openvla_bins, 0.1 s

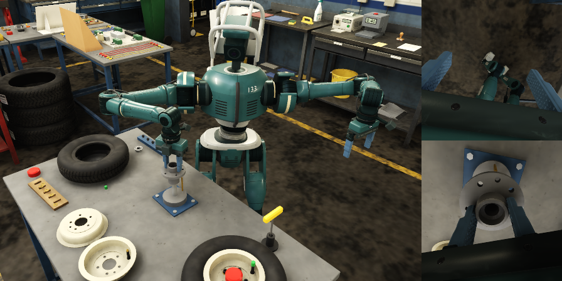R -142 97 1268, -1 85 53, 91 23 -35, 44. L 541 32 1244, -1 85 53, -84 28 -46, 110. Base. Camera 922, 1 -85 -53

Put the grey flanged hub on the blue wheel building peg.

128 130 129 128 128 128 78 128 128 128 128 128 128 255 128 128 128
